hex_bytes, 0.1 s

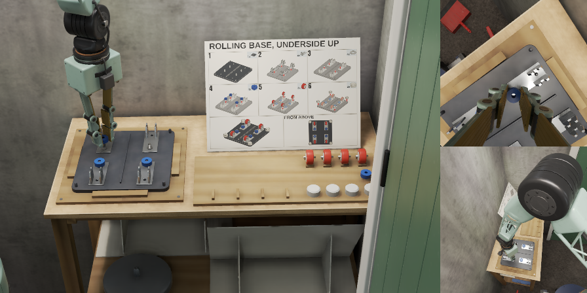R -339 1074 1572, -1 100 0, 69 0 72, 24. Base. Camera 1145, -1 58 81, 100 2 0

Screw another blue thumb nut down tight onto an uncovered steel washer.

7FB7FD81A800800800EA9800800800
